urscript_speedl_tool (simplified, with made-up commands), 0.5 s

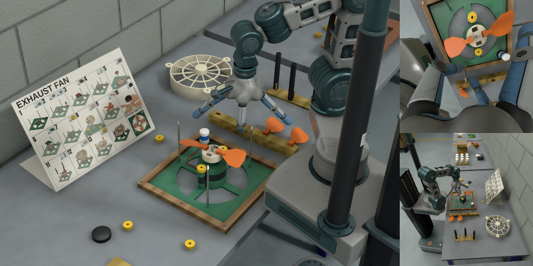R 110 1036 1340, -1 100 0, 11 0 99, 26, tips 0 -22 157, 124 0 138, 0 23 157, -124 0 138. Base. Camera 2024, 0 63 78, 100 0 0

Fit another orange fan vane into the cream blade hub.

speedl(in_tool([0.016, 0.141, -0.015, 0.01, 0.00, -0.41]), a=5)
rq_move(213)
set_thumb([0.000, 0.000, 0.000])
set_index([0.000, 0.000, 0.000])
set_middle([0.000, 0.000, 0.000])
set_ring([0.000, 0.000, 0.000])
set_base([0.000, 0.000, 0.000])
